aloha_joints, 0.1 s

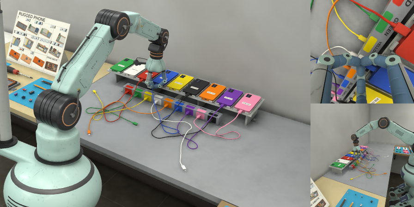R joints 4 44 69 2 65 1, 567 -31 84, -13 3 -99, 99 -10 -13, 1, tips 0 -11 131, 7 1 133, -8 1 133. Torso joints 245. Base. Camera -874 -842 1019, 74 41 -53, 48 -87 0
[0.061, 0.760, 1.211, 0.033, 1.143, 0.025, 0.01, 0.000, -0.011, 0.131, 0.007, 0.001, 0.133, -0.008, 0.001, 0.133, 0.245, 0.000, 0.000, 0.000]

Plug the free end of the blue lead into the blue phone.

[0.061, 0.769, 1.194, 0.033, 1.150, 0.026, 0.00, 0.000, -0.011, 0.130, 0.000, 0.000, 0.129, -0.001, 0.001, 0.129, 0.245, 0.000, 0.000, 0.000]
